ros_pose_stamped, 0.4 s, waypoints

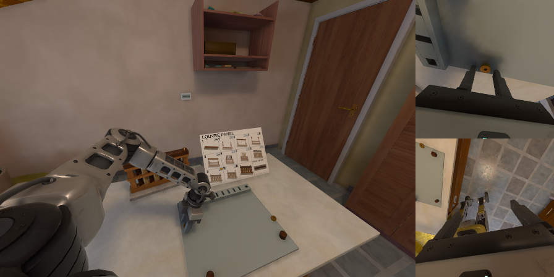R 320 -220 411, 0 0 -100, 0 -100 0, 110. L 339 359 26, -29 18 -94, -53 -85 0, 38. Base. Head 39 25. Camera 112 58 584, 70 57 -42, 63 -78 0
right_pose: {position: {x: 0.3202, y: -0.2199, z: 0.4113}, orientation: {x: -1.000, y: 0.000, z: 0.000, w: 0.001}}
right_gripper: {position: 0.1100}
left_pose: {position: {x: 0.3388, y: 0.3595, z: 0.0260}, orientation: {x: -0.946, y: 0.272, z: 0.167, w: 0.049}}
left_gripper: {position: 0.0384}
base: {forward: 0.0000, left: 0.0000, turn_left: 0.000}
head: {pan: 0.681, tilt: 0.435}

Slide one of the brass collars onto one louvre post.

right_pose: {position: {x: 0.3201, y: -0.2199, z: 0.4113}, orientation: {x: -1.000, y: 0.000, z: 0.000, w: 0.001}}
left_pose: {position: {x: 0.3390, y: 0.3596, z: 0.0250}, orientation: {x: -0.947, y: 0.272, z: 0.166, w: 0.049}}
left_gripper: {position: 0.0174}
